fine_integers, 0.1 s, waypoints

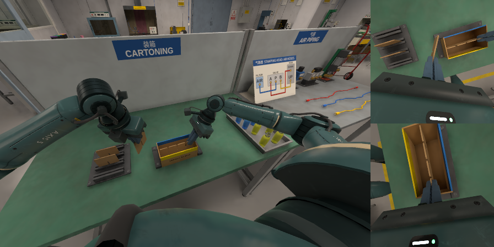R 438 -196 65, 2 49 -87, 100 -4 0, 2. L 438 14 169, 25 -15 -96, -52 -85 0, 2. Base. Head -23 41. Camera 107 -33 496, 69 -29 -66, -39 -92 0
43803,-19551,6457,-19792,-18953,-5181,180,43789,1363,16928,29190,-8216,4434,180,0,0,0,-3992,7191

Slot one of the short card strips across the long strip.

43824,-19513,6443,-19782,-18906,-5257,0,43688,-4022,16928,30398,-4007,4698,39,10,50,6,-3976,7192
